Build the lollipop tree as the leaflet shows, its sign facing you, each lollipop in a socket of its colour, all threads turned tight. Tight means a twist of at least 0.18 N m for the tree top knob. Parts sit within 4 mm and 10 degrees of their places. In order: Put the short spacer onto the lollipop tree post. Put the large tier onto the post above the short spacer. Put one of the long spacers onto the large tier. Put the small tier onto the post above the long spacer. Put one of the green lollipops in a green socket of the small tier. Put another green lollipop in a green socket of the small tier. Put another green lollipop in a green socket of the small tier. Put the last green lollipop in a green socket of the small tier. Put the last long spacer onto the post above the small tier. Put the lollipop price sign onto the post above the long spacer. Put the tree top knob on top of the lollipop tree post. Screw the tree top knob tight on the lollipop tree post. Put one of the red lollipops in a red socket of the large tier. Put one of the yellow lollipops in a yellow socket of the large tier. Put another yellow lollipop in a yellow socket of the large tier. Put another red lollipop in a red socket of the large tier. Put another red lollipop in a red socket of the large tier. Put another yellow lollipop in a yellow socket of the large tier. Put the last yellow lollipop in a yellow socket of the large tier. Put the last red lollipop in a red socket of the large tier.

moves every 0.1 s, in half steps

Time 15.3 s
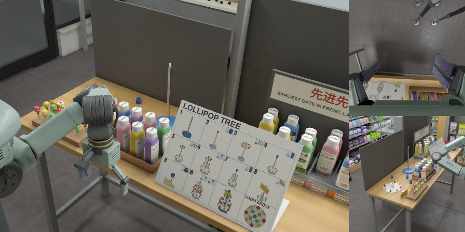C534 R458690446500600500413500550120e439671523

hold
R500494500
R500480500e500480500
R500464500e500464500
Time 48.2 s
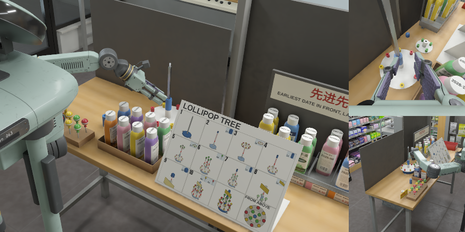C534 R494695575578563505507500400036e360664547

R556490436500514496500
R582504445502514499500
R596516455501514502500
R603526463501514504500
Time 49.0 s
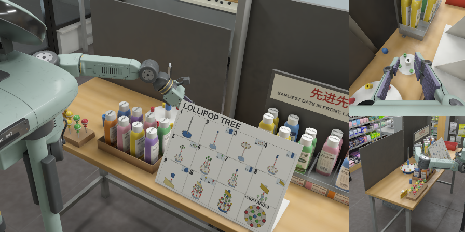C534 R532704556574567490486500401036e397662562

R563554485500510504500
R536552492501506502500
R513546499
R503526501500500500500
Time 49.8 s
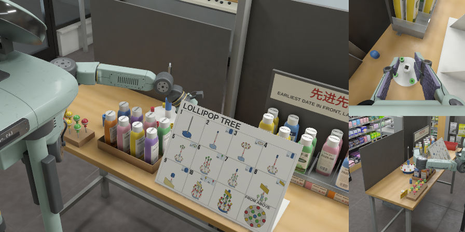C534 R541716554572568486480500402036e407668564

R498526501
R500532500
R500532500
R500532500
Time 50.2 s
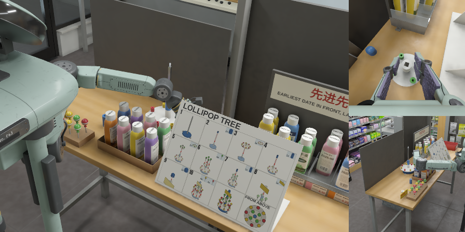C534 R541723554572568486480500402036e407671564

R500526500502500499481
R500514500
hold
hold
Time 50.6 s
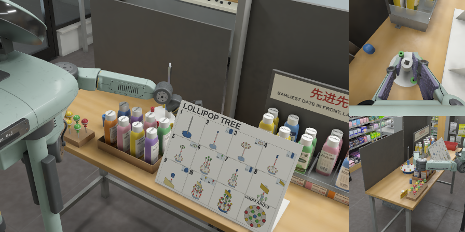C534 R541726554572568486480501402025e408673564

hold
hold
hold
R498478501500500500490
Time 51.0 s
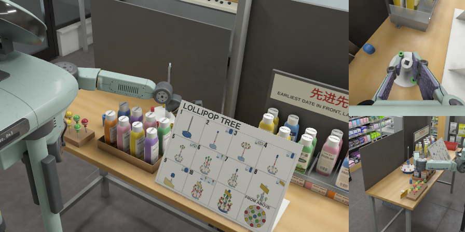C534 R541726554572568486480500402024e408673564

R497454503
R488428507
R481412512
R478404515
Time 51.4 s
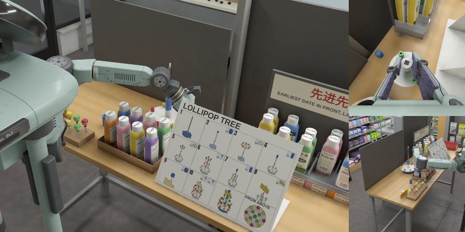C534 R538709556572568486481501402024e404666563

R476402516
R473400518497502499500
R471398520
R472402522
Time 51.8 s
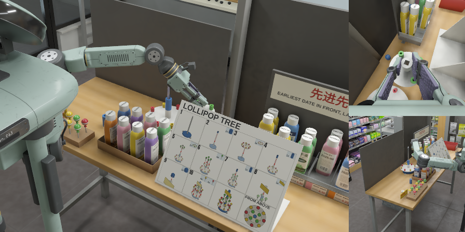C534 R532687560572568485480500402024e399659561

R471404525
R467404526501502502500
R464404529
R463408532
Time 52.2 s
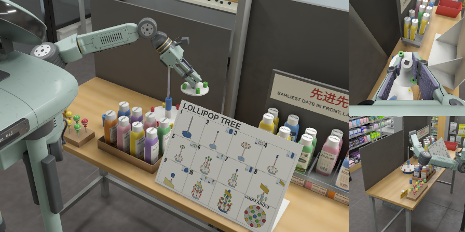C534 R524666566571569485479500402024e397652559

R460410535500502500500
R457414537
R452420541500502500500
R445434546
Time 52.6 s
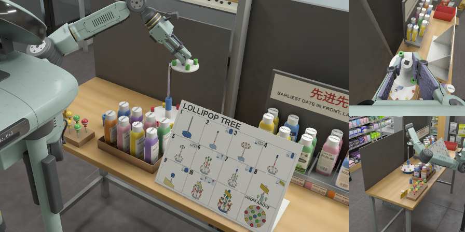C534 R514648575571569483477500403024e395647557

R445458546
R447484545
R454506540502502499500
R470524527
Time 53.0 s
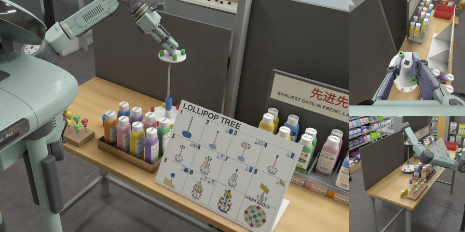C534 R503645584571568483476501403024e391648556

R486530512
R495520504
hold
hold
hold
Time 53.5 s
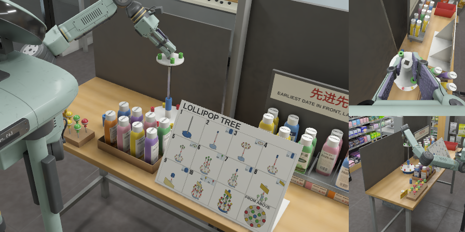C534 R502649585571569483476501403024e389650557

R502514499
R502528499
R500532500
R498532501e485512500
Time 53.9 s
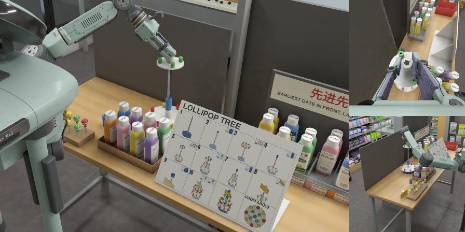C534 R502653585571568483476501403024e388653557

R500536500
R500544500
R500560500
R498578501
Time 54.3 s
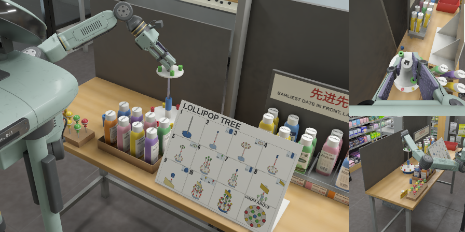C534 R502664584571569483476501403024e384658558

R500586500
R500588500
R500584500
R500574500
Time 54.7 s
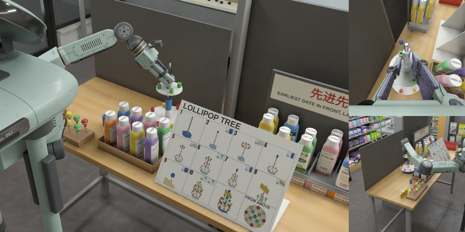C534 R502683585571568483476501403024e381668558

R500556500
R498536501
R497518499
hold
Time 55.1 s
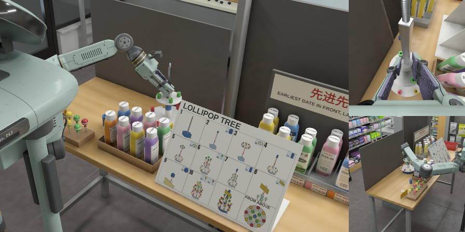C534 R502692585571568483476501403024e379673558

R500500500
hold
R500500500499500498512
hold
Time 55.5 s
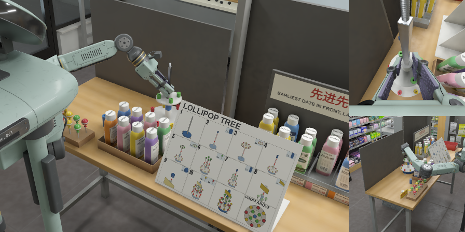C534 R502692585572568483477501403028e379673558

hold
hold
hold
hold
R484486504
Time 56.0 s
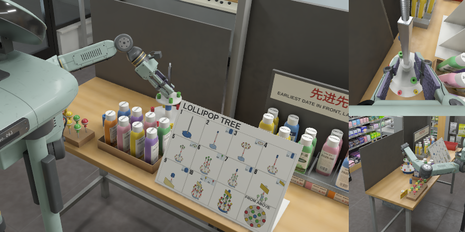C534 R502692585572568483476501403036e379673558

R471472508501500502494
R464470506
R461478501500498504500
R443486493499496509500
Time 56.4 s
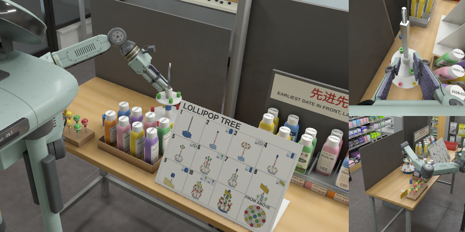C534 R495686586570569484477501403030e374670556

R422494484500496515500
R405498478499496520500
R395500475498494522500
R394504474496492523500e437466452
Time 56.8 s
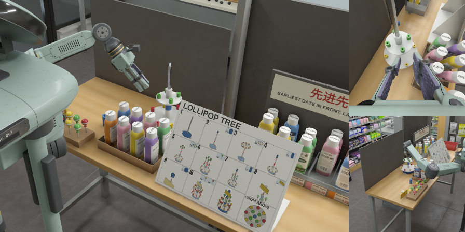C534 R475685581561578487482498402030e361665549

R394508472495492524500e440466449
R395512469493490525500
R397518468490486523500
R398528466488482524500
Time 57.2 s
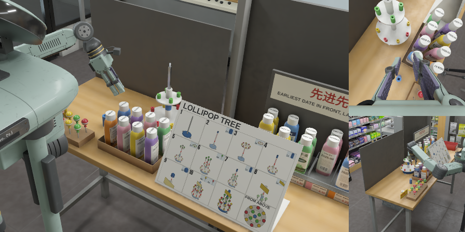C534 R452688575549587488492491401030e348659536

R403536462484480526500
R407544456483482526500
R410548452481484527500
R413550451478484526500
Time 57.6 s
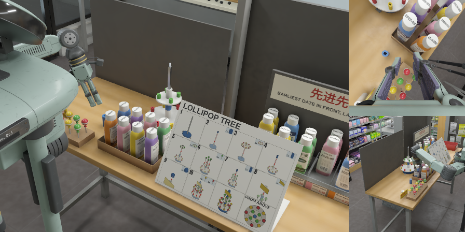C534 R431697565534593483508479403030e338657524

R419548453477484522500
R432542460478486520500
R453532469484492513500
R477528481492496507500e492500486
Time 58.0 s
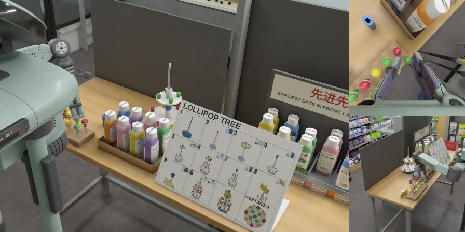C534 R417705557524593472521467408030e333657516

R493528488e497500493
R501518493
R501506497
hold
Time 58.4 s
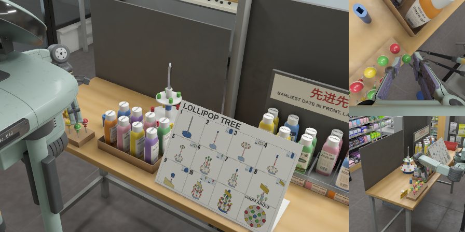C534 R416709555522593472522467408030e333657515

hold
R501512497501500502500
R501526493503500503500
R503530490
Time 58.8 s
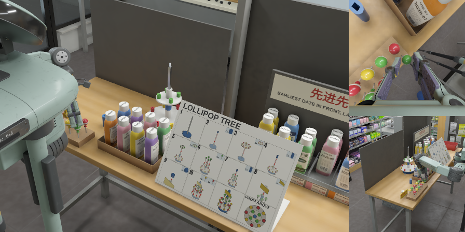C534 R416713554521594473523468408030e333658514

R503526490
R501518493
R499510498500500500488
hold
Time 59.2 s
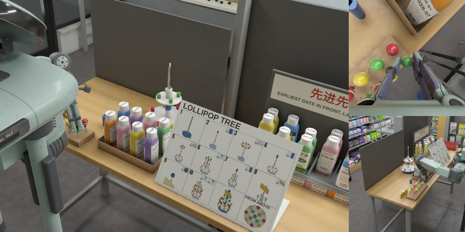C534 R416717553521594473523468408027e332660514

R500498500
hold
hold
hold
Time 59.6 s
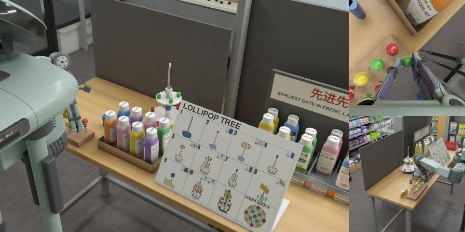C534 R416716553521594473523468408024e332660514

R500478500500500500490
R500454500
R503434501
R510422504
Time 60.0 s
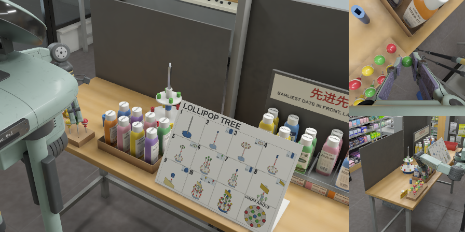C534 R417705553521594473523469408024e333656513

R527414513500496500500
R546414522498494501500
R561420529498492501500
R570428534500490500500e553476563
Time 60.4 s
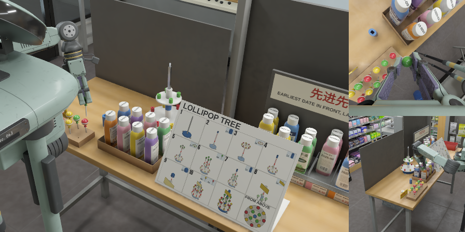C534 R427687558522594474528468409024e340645520

R578434539502490499500e559480567
R582444542504490500500e566486566
R586446543506490500500e572490566
R590450546506490500500e575484558
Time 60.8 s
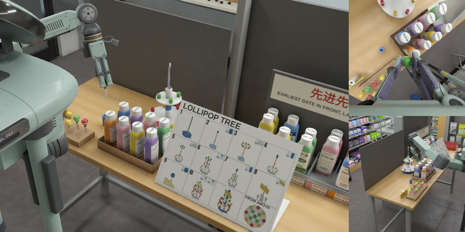C534 R446674567523595478534471411024e355642535

R588456546508490499500e580492558
R590460546508490499500e581492551
R592466547507490497500
R593466544505490496500e589490539
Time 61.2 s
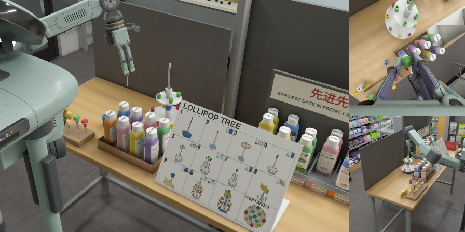C534 R465665577525595484541474412024e373639546

R595466543503490497500e594504542
R596470541500490496500
R600472539498490494500
R599476538498490494500
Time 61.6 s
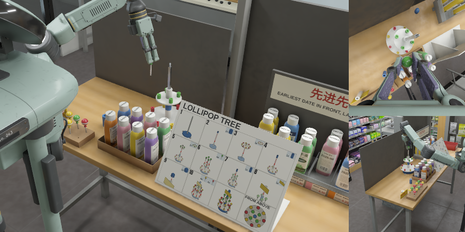C534 R487658586529594483546471416024e396638553

R597484532497488497500
R597494526495486498500
R588514514496486500500
R570536502497486503500
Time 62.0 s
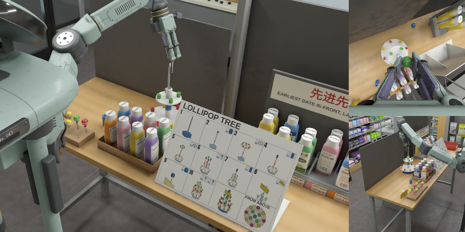C534 R506658590531593482553468422024e418638554

R550560491495488504500
R534578484496488506500
R518572486497492503500
R507556491
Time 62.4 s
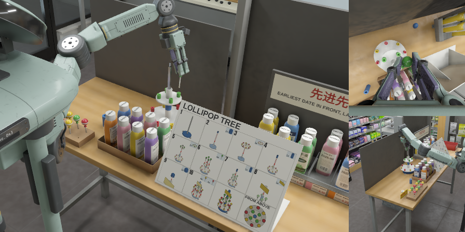C534 R513673587529594482560467427024e421643556

R499528498
hold
hold
hold
R500508500
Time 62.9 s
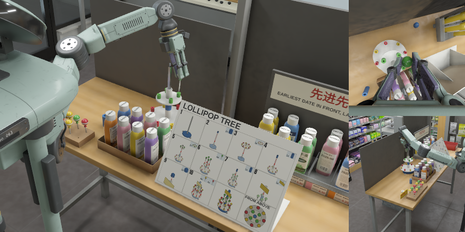C534 R513675587529594482560467427024e419645557

R500516500
R499520503
R498518501
R500518500
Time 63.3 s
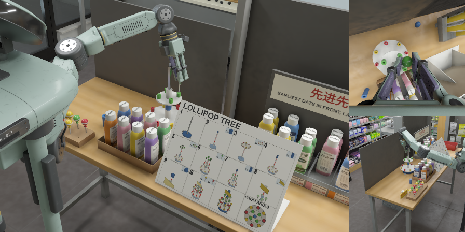C534 R513680587529594482560467427024e418647558

R500516500
R500510500
hold
hold
R500500500500500500510
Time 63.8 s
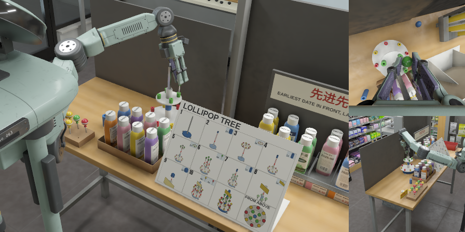C534 R513681587529594482560467427024e417648559

R500500500500500500507
hold
hold
hold
hold
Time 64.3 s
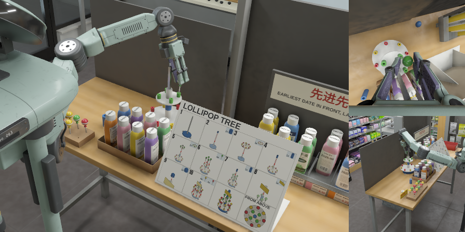C534 R513681587529594482560467427031e417648559

R496482501
R493464505502498499500
R494462513503492501500
R493472525503484503500
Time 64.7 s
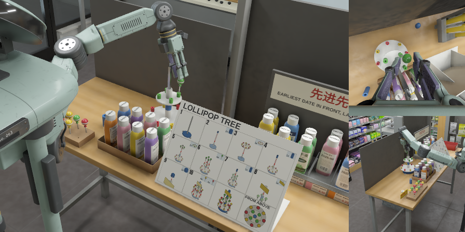C534 R512675589530594483562468428031e418645557

R481480538506470504500
R461482548509458507500e472484494
R437490541507454508500e447492498
R416504527505458507500e424506503
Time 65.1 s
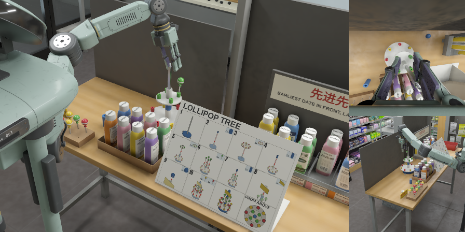C534 R503672597528596496581474447031e412641556

R400516514503464507500e408514501
R393522502502468506500e398512494
R392526494500472504500e394506483
R392528490497478503500
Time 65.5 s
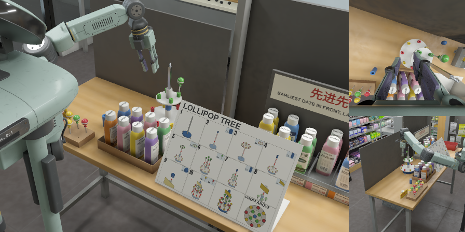C534 R481676599524597505593479469031e390644555

R393530485497480503500
R392532483497480503500
R392532483497480503500
R392532483496478506500
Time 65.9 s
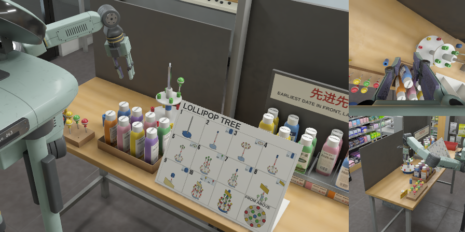C534 R457683595521597508597480484031e368646546

R394530484496476506500
R392532483496474506500
R393530485494474507500
R393530485494472507500
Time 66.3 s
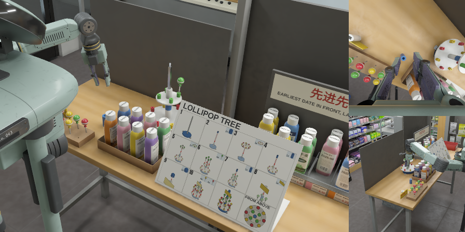C534 R433690592516598509599484504031e351647535

R393532485493472505500
R393532485494474500500
R393532485495474498500
R394534484495476498500
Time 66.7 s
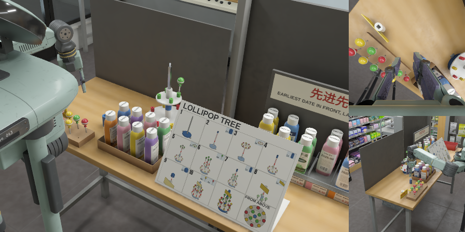C534 R410697588514599509596484525031e338651520

R396534484495476498500e455530436
R402532486495478498500e460532438
R418528488497482497500
R438524491497486497500
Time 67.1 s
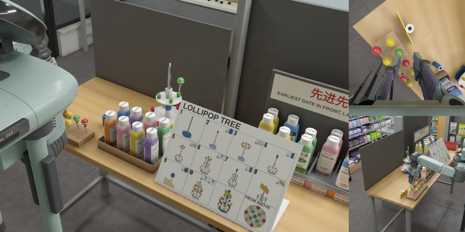C534 R388704585515599508590483541031e329658507

R471526497
R492528501
R501518502
R502506499
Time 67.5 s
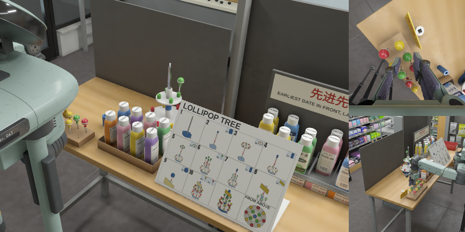C534 R385709585516599507588483543031e327660504

R502500499500498500500
hold
hold
R501512504497500499500
